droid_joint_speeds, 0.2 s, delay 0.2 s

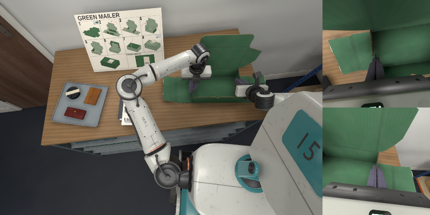R joints 112 31 -113 124 -130 70 -82, 528 -77 45, 73 9 -68, 12 -99 0, 2. L joints 113 34 -107 94 -66 88 -118, 454 157 40, -10 -2 -100, 10 -100 1, 2. Torso joints 193. Base. Camera 46 234 819, 35 9 -93, 11 -99 -5

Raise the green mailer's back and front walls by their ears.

[0.00, 0.00, 0.00, 0.00, 0.00, 0.00, 0.00, 1.00, 0.00, 0.00, 0.00, 0.00, 0.00, 0.00, 0.00, 1.00, 0.000, 0.000, 0.000, 0.00]
